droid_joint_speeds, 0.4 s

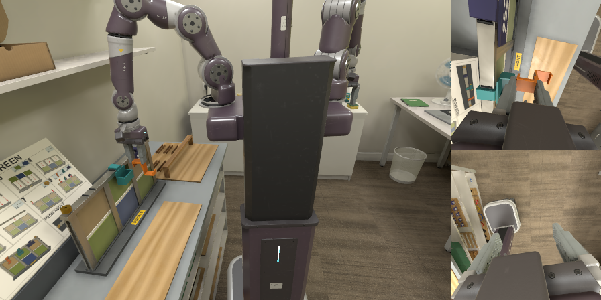R joints 35 13 26 121 0 21 -35, 296 -355 333, 0 0 -100, 0 -100 0, 94. L joints 106 25 31 113 5 10 -120, -20 485 261, 1 2 -100, -17 -99 -2, 34. Torso joints 916. Base. Camera -779 144 683, 88 3 -47, 0 -100 -5

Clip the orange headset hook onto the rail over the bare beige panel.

[0.00, 0.00, 0.00, 0.00, 0.00, 0.00, 0.00, 0.00, 0.48, 0.33, -0.35, -0.66, -0.04, 0.70, -0.43, 0.74, 0.000, 0.000, 0.000, 0.000]
